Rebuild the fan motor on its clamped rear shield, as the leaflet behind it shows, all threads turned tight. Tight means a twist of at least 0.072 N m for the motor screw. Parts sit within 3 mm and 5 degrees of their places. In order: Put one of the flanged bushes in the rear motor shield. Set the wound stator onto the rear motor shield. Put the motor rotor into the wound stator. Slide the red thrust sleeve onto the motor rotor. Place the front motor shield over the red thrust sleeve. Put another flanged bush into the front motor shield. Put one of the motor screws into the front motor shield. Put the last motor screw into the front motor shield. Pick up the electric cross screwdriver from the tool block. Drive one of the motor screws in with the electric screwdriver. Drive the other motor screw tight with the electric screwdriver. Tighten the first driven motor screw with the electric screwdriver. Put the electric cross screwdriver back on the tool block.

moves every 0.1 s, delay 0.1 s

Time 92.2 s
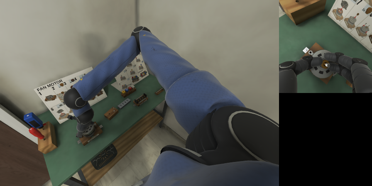C543 R412663347460587529521478595008t500481659i515506659m485518660e505547403

hold
Rm500497499
R500499499t500501500m500499500
Rt500499500i500501500m500501500
Rt500498500i500503500m500502500
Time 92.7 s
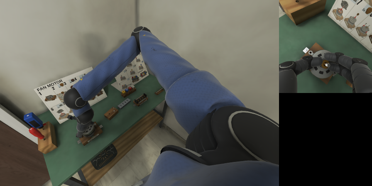C543 R412663347460587528521478595009t500481659i515506659m485519661e505547404

Rt500496500i500504500m500503499
Rt500495500i500505500m500504499
Rt500490500i500516500m500507499
Rt500494500i500515501m500504500
Rt500499499m500501500
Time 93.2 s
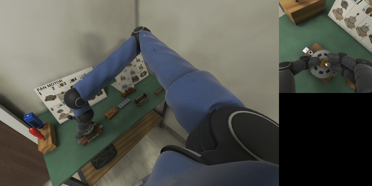C543 R412663347460587529521478595028t500472659i515520659m485526660e505547404

hold
R500497498t500502500
R500491498
R500484499
R500479499e504483500
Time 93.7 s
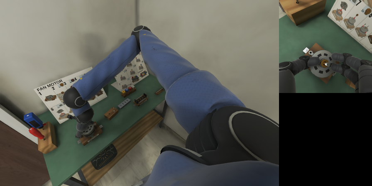C543 R412660347460587529521478595028t500474659i515524660m485525660e505545403

R502478499
R511482501500502499500
R522488505500506499500e510476500
R533499509500511500500e507473498
R540508512500516502500e508487500
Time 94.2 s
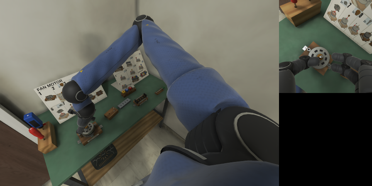C543 R421653349462587532529479593028t500474659i515524660m485525660e507532403

R539512514500518502500e512503504
R533511516498518502500e514506504
R526511517496518501500
R520509518494517500500
R516508519491516499500
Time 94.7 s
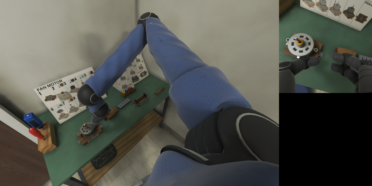C543 R437660359470588537558486580028t500474659i515524660m485525660e516534405

R513507520489515497500
R511506520488514496500
R508505520488513495500
R507505521487512494500
R508506522487512493500e526503502
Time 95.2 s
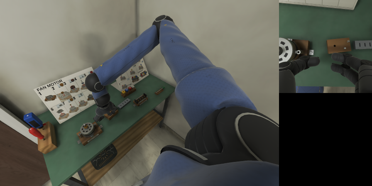C543 R444664370485596523576496565028t500474659i515524660m485525660e534537408

R510507524487512493500e526504502
R511508527487512494500e523507501
R513509530488511494500
R513510530490510495500
R509512521494507497500
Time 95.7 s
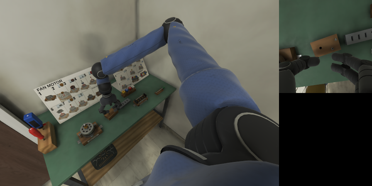C543 R450670384499600502588500548028t500474659i515524660m485525660e545540408

R505512511497504499500
R501507503
hold
hold
hold
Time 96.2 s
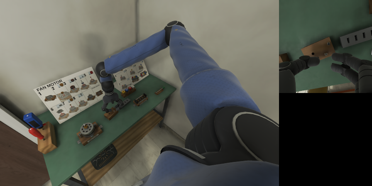C543 R452673387500600499590501544028t500474659i515524660m485525660e547542408

R501506500501500500500t500504500i500496500m500496500
R501513500t500505500i500495500m500495500
R500514499501500499500i500495500m500495500
R500510499t500499500i500499500m500499500
R500504499t500501499i500499500m500499500
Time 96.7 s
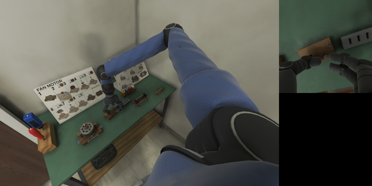C543 R452679388501600500590499544019t500478659i515519660m485520660e545546409

Rt500499500
Rt500501499i500498499m500498499
R500499499t500502500i500499500m500499500
Ri500499500m500499500
Rt500503499i500498499m500498499
